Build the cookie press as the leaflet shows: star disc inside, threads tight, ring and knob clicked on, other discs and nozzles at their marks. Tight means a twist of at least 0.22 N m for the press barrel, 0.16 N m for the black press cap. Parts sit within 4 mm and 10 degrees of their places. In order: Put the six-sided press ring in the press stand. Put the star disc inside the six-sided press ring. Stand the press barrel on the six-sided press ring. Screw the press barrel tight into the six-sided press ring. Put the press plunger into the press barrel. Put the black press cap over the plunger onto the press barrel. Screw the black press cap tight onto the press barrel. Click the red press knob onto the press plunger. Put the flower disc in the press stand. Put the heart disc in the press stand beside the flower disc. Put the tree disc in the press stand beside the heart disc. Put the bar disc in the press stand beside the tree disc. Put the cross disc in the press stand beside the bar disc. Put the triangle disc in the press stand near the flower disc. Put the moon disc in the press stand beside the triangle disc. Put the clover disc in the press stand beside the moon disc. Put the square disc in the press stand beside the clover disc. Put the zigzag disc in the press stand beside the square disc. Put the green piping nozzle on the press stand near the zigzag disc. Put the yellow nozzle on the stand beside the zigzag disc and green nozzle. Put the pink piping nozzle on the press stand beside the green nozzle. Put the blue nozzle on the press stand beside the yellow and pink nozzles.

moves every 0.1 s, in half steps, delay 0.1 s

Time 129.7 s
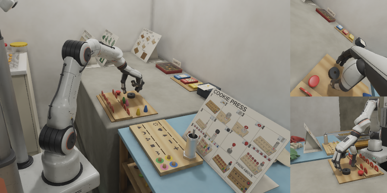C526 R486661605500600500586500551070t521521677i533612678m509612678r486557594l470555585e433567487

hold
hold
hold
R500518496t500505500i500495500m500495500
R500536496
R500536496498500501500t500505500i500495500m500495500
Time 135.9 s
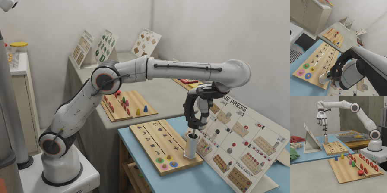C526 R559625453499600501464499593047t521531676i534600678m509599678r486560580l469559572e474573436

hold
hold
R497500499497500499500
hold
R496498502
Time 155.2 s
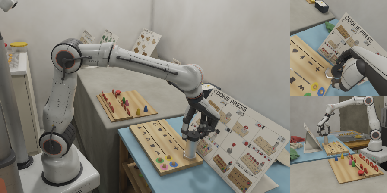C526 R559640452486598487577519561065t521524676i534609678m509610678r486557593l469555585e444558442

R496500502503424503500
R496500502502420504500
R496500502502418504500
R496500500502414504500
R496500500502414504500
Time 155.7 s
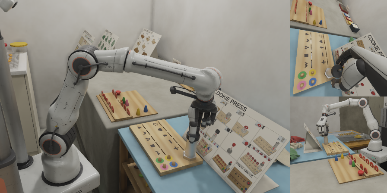C526 R559639453498598481514519597065t521524676i534609678m509610678r486557593l469555585e459564440

R496500502502414504500
R496500502500424504500
R497500499500442504500
R498498501500464504500
R498500501498484505500
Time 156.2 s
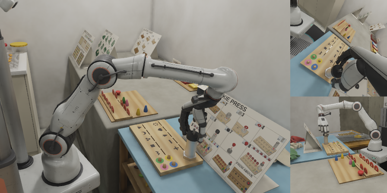C526 R559639452510598485449518584065t521524676i534609678m509610678r486557593l469555585e470570441

hold
hold
R496496500500502500500
hold
R497498499
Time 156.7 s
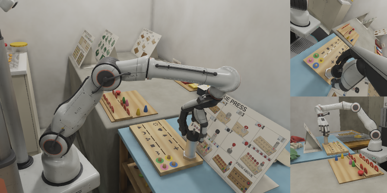C526 R559640453509598485445518582065t521524676i534609678m509610678r486557593l469555585e471571442

Rt500504500i500496500m500495500
R498498501500504500500t500505500i500495500
R498498501500508500500i500495500m500495500
R497498499500508500500t500504500i500495500m500495500
R497498499500508500500i500495500m500495500
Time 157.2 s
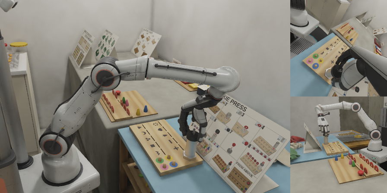C526 R559640453508598484448518584055t521528676i534604678m509604678r486557593l469555585e471571441

R498498501500514500500t500503500i500495500m500495500
R500498500500526500500t500499500i500495500m500500499
R500498500499548498500t501504500i500499500m500498499
R500498500501568497500t501510498i499497499m500495498r499500496l501501497
R502498499501578497500t501515497i499494498m500492498l501501496
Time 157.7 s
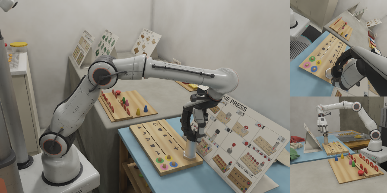C526 R559640453503598482475518595050t521529677i534600678m509602678r486557593l469555584e465567440

R501498497501586497500i499493498r500500496
R499498498500586496500t501513498i499492499m500491498r500500496l501501496
R499498498500584496500r500501496
R501498497498582496500r500501496l501501497
R499498498498576496500r500501496l500501497
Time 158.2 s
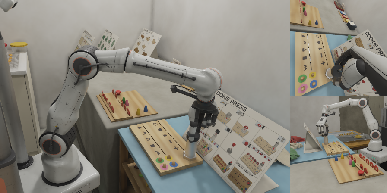C526 R559640453488598485551519584048t521531676i534600678m509602678r486558586l470557578e450560441

R498498496498574496500
R498498496498570496500t502514498r500501496l500501497
R498498496497568497500
R497498497497566497500i499492498m499491498r499501497l500501497
R497498497497566499500
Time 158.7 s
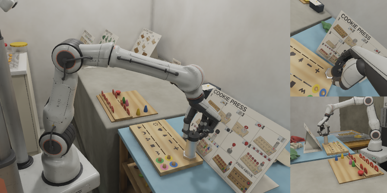C526 R559640453482598495593519533048t521532677i534600678m509601678r486559581l469559574e438556443

R497498497497564499500r499502499
R497498497497566499500
R497498497497566499500
R497498497498570501500
R495498498496572502500
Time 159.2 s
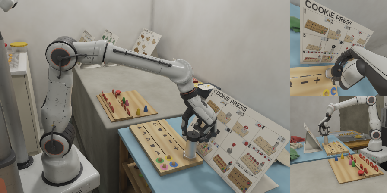C526 R559640453483598506594518471048t522532677i534600678m509601678r485560580l469559572e435556445

R495498498497578503500t500513497r500501499
R495498498497590503500
R493498499499598503500
R493498499499600503500
R493498499497606503500
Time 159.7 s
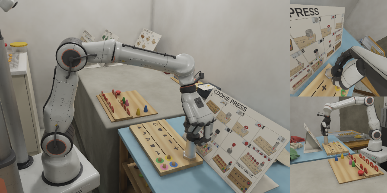C526 R559640452494598517542518411048t522532676i534600678m509601678r486561579l469559572e445559449

R494498501498604505500
R493498503500606504500
R493498503502606504500
R493498503502606504500
R494498505502604504500
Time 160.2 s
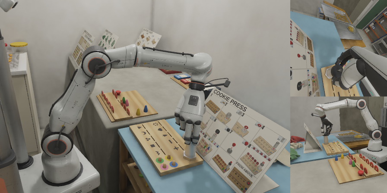C526 R559640452510598514447517417048t522532676i534600678m509601678r486561579l469559572e466568452

R495498504502604504500
R496498506503606501500t499513497
R496498506503596501500
R495498504503570501500
R497498503503542501500
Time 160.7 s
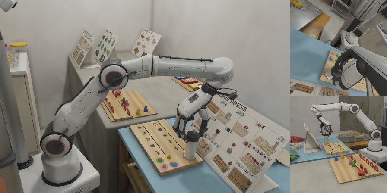C526 R559640452517599499402517494048t521531676i534600678m509601678r486561579l469559572e477576449

R497496503502518499500
hold
hold
R498496501502494499500t500512498i499494499m500492497
R498496501502490499500t500505499i499497499m500497499
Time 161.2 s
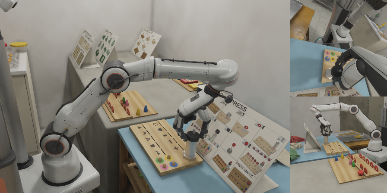C526 R559640452517599497402517507048t521531676i534600678m509601678r486561579l469559572e478576448

R498496501502484499500t500499500i500501500m500501500
R498496501500476500500
R498498501500460500500t499498500i500501500m500502500
R497498499500442500500t499498500i500502500m500502500
R498498496499420498500t499496500i500503500m500504500
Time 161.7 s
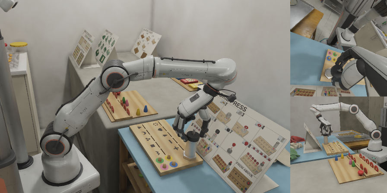C526 R559640453517599503403517483053t522529676i534603678m509603678r486561579l469559572e476574450

R500498496499400498500t500494500i500507500m500507500r500498506l501498505
R498498496500394500500t500496500m500505500r500498505l500498504
R498496496498392501500i499504500r500497510l501497508
R501496497497392499500r500500506l500499505
R502496499498392496500r500500505l500500504
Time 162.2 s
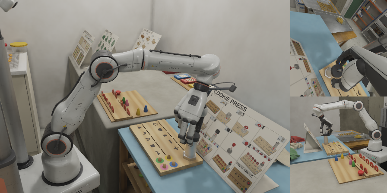C526 R559640453506598516457517411065t521524676i534610678m509609678r486558588l469556579e461565452

R502496499499394498500r500500503l501500502
R500496500499394498500l501500502
R501496502500394496500r500499502l501500502
R501496502500396496500r500499502l500500502
R500496500500404496500
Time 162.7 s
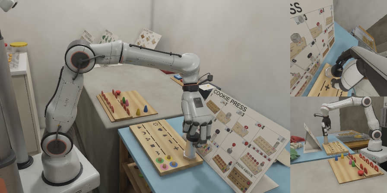C526 R559640453488598515553519417065t521524676i533610678m509610678r486557593l470556583e442558447

R500498500502412495500l501499501
R498496501502420495500l501499501
R498496501500428496500
R498498501501434497500
R498500501503434497500
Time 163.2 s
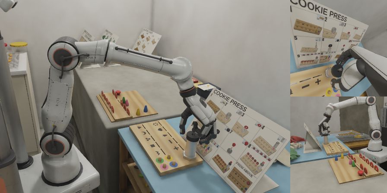C526 R559640453481598502596519479065t521524676i533610678m509610678r486557594l470555585e435556444

R500500500503436497500
R500498500502438499500
R498498501502436499500
R498500501502434499500
R497500499502432499500
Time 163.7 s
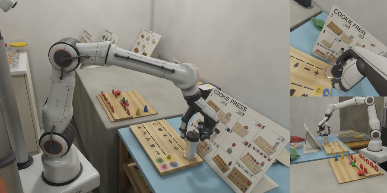C526 R559640453483598492590519539065t521524676i533610678m509610678r486557594l470555585e440557443

R496500502502432499500
R496500502503428501500
R496500502503424501500
R497500499501420502500
R496500500501414502500
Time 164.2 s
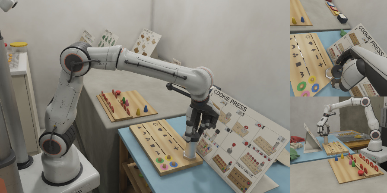C526 R559640453493598483545518588065t521524676i533610678m509610678r486557594l470555585e452561441

R496500500502412504500
R496500500500412504500
R496500500499414503500
R496500500499424503500
R497500499500442504500
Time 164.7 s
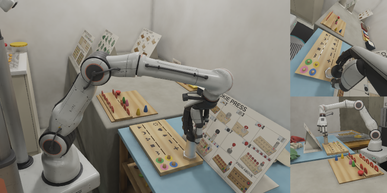C526 R558640453508598483467519592065t521524676i533610678m509610678r486557594l470555585e467568441

R499500498500462504500
hold
R498500501499496503500
hold
hold
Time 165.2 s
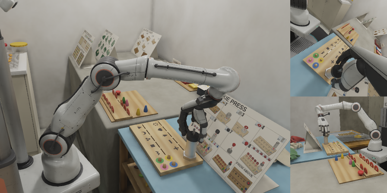C526 R559640453510598485445517582065t521524676i533610678m509610678r486557594l470555585e472571441

R497498499498504501500t500504501i500495500m500495500
R497498499500506500500m500494500
R497498499500508500500t500504500i500495500m500494500
R497498499500508500500t500505500i500495500m500494500
R498498501500512500500t500505500i500495500m500494500
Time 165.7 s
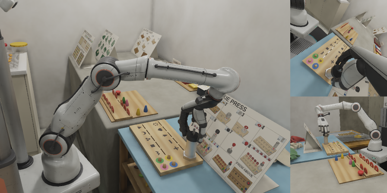C526 R559640453508598484449518584055t521528677i533604678m509603678r486557594l470555585e471571441

R498498501500522500500i500495500m500499500
R500498500499542498500t500499500i500495500
R500500500499562498500t501506499i500498500m500496499
R499498498501576497500t502515497i499494498m500490497r500501497l500501497
R501498497501584497500t502524495i499491498m500487496r500500496l501500496
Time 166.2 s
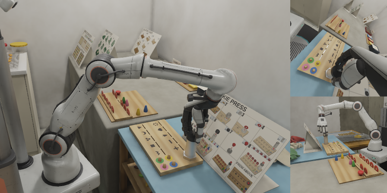C526 R559640453501598481484519597050t521530677i534600678m509601679r486557594l470555585e463566440

R501498497500586496500t502525494i499489497m500486495r500500496l501501496
R501498497500586496500r500500496l501501496
R499498498500584496500r500500496
R498498496498578496500t503524495r500501496l500501497
R498496496498574496500r500501496l500501497
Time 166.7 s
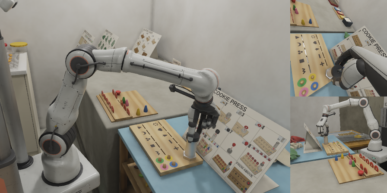C526 R559641453487598486560519578047t521532676i534600678m509601678r486557587l470557578e447559441

R498498496498572496500
R498498496497568497500r500501496l500501497
R497496497497566497500
R497496497497566499500r499501497l500501497
R497496497497566499500
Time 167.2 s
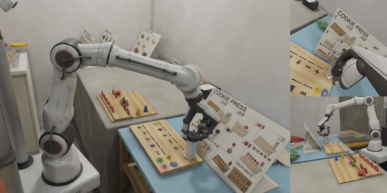C526 R559640453482598496595518524047t522532677i534600678m509602678r486558582l469559574e437556443

R497496497497566499500t502522495i498488498r499502498
R497496497497566499500
R497496497498566501500
R495496498496570502500
R495496498496576502500
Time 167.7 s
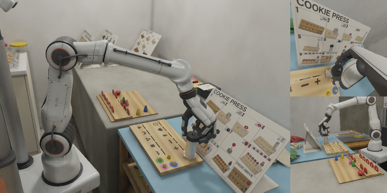C526 R559640453484598508591518463047t522532677i534600678m509602678r485560580l469559572e435556445

R495496498497586503500
R495496498499596503500
R493498499499602503500
R493498499498602505500
R494496501498604505500
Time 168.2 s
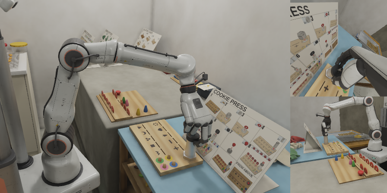C526 R559640452496598517529518406047t523532677i534601678m509601678r485560580l469559572e448559450

R494496501500606504500
R493498503502604504500
R495498502502606504500
R493496503502604504500
R494496505502606504500
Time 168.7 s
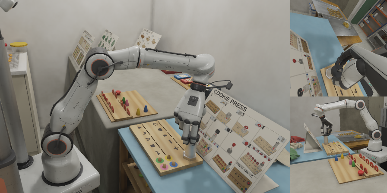C526 R559641452512598512436517425047t520532677i535600678m509601678r485560580l469559572e468569452

R494498505503604503500
R496498506504604500500t511523495m499486496r500501499
R498498501503582501500t516522495i497488497m499488497
R499496498503552501500t521522495
R500496491504526498500t522522495i496486496m499493498
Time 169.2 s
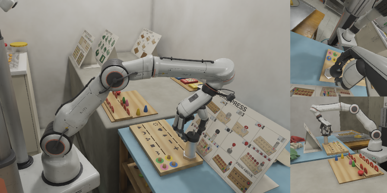C526 R558641454516599498401516499042t510534675i535600678m509596677r486561579l469559572e478576449

hold
R500498489501504497500
Rt521522495m500495499
hold
Rt515518496i498489497m500497499
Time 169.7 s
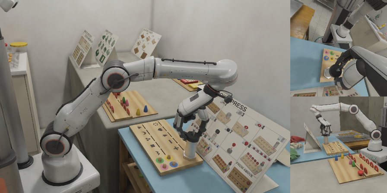C526 R558641454516599499402516507041t513534675i534600678m508594677r486561579l469559572e478576449

R501498487499500498500t506507499i499496499m500499499
R500498485499496498500t499500500i500501500m500501500
R499498487499494498500t500499500i500501500m500501500
R500498489499494498500t501498500i500501500m500502500
R500498491499488498500t502498500i500502500m500502500
R500498491499478498500t503495500i500505500m500505500r500499501l500499501
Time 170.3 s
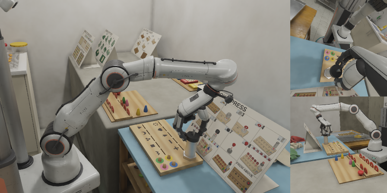C526 R558640453517599499401517503048t511531675i534602678m508598677r486561579l469559572e477575448

R499492494500462500500t507491501i500509500m501512500r500499505l501498505
R498484496500448500500t507493501i500506500m502513500r500498505l500498504
R499470498500430500500t506496501i500502501m501508501r500498509l501498508
R499458498499416498500i500499500m500501500l500499505
R499454498497408499500t502500500i500499500m500498500r500500505l501500504
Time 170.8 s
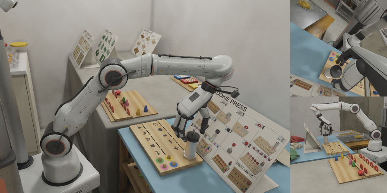C526 R559636452515598509412517457067t519523677i534610678m509612678r486558588l469556579e473572451

R498454496497404499500m500498500r500500503l501500502
R499468498498406501500r500500503l501500502
R499484498499408498500l500500502
R500494500499428498500t501500500r500499502l500500502
R498494501499454498500
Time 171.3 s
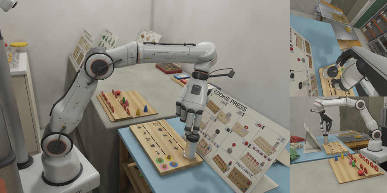C526 R559628453503598518476518405065t521523676i534609678m509610678r486558593l469556583e458563452

R497482503499474498500r500500501l501499501
R492466510498486496500
R485460524498484496500
R476470539499476498500
R467482552499460498500
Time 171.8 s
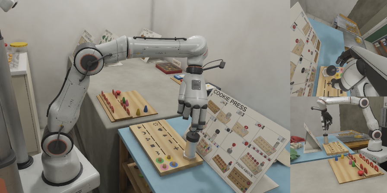C526 R557622456500599517499517401065t521523677i534609678m509610678r486557594l470555585e451560452

R461494564497446499500
R458498567498440496500
R457498570498438496500
R455496571498438496500
R457498570501438497500
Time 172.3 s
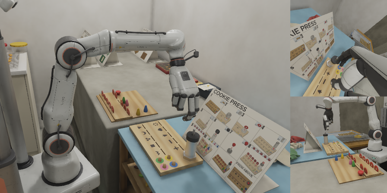C526 R546620474493599512550514414065t521523677i534609678m509610678r486557594l470555585e433556449

R456498573501438497500
R456498573500438496500
R454498573501438497500
R454500573501438497500
R454500578501436497500
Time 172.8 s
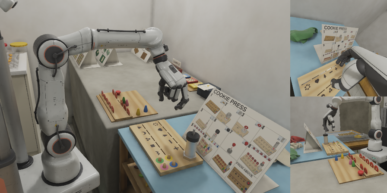C526 R534620494489599505589512457065t521523677i534609678m509610678r486557594l470555585e420555443

R452498579503436497500
R449498582504438498500
R447498586504438498500
R447498588504438498500
R446498588504438498500
